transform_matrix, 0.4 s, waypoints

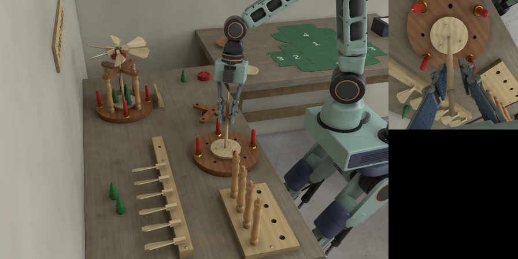R 426 -38 170, 11 18 -98, -87 49 -1, 24. Base. Camera 823 1000 900, -22 -79 -58, -96 27 -1
matrix: -0.481 -0.870 0.111 0.426 -0.852 0.493 0.175 -0.038 -0.207 -0.010 -0.978 0.170; gripper: 0.024
base: 0.000 0.000 0.000

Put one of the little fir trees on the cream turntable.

matrix: -0.664 -0.718 0.209 0.456 -0.689 0.696 0.203 0.010 -0.291 -0.010 -0.957 0.183; gripper: 0.046
